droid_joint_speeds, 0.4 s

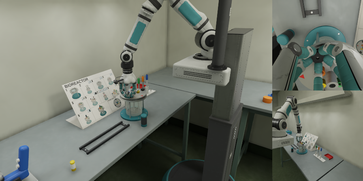R joints -38 36 116 0 28 99, 425 288 178, 0 -1 -100, 48 -88 0, 21, tips 0 -18 146, 17 -7 146, 12 13 146, -10 16 146, -17 -5 146. Torso joints 859. Base. Camera -311 1147 673, 57 -73 -38, -79 -61 -4

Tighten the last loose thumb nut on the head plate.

[0.00, 0.00, 0.00, 0.01, 0.01, 0.96, 0.96, 0.000, 0.000, 0.000, 0.002, 0.004, 0.000, -0.002, 0.003, 0.001, -0.002, -0.003, -0.002, 0.000, -0.005, 0.002, 0.000, 0.000, 0.000, 0.000]
